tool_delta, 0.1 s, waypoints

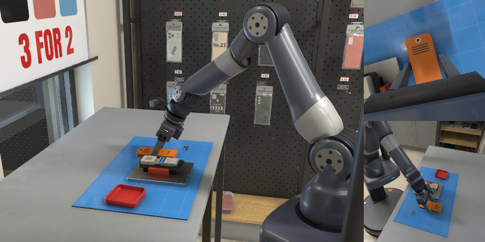R -82 498 1150, -43 90 9, 20 0 98, 66. Camera 518, 0 32 95, 100 0 0

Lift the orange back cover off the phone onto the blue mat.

R501500499500500500503
